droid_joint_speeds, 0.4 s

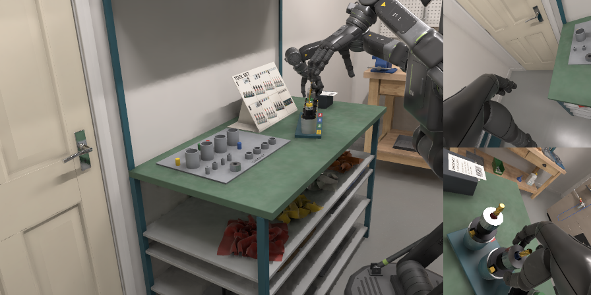R joints 115 61 -130 72 -84 111 -18, 383 -547 154, 0 0 -100, -93 -38 0, 51, tips 15 14 125, 24 79 125, 6 80 125, -10 41 66, -22 40 58. L joints 125 60 -80 111 86 -105 61, 407 291 423, 0 0 -100, -97 -25 0, 96, tips 15 12 123, 21 -106 124, 4 -106 125, -13 -107 122, -28 -104 102. Torso joints 338. Base. Camera 573 1453 668, 12 -92 -37, -99 -11 -5

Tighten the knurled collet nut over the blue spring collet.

[0.31, 0.48, -0.03, 0.98, -1.07, -0.36, -1.32, 0.47, 0.000, 0.000, 0.000, 0.000, 0.000, 0.000, 0.000, 0.000, 0.000, 0.000, 0.000, 0.000, 0.001, -0.003, 0.003, 0.00, 0.00, 0.00, 0.00, 0.00, 0.00, 0.00, 0.00, 0.000, 0.000, 0.000, 0.000, 0.000, 0.000, 0.000, 0.000, 0.000, 0.000, 0.000, 0.000, 0.000, 0.000, 0.000, 0.000, 0.000, 0.000, 0.000]
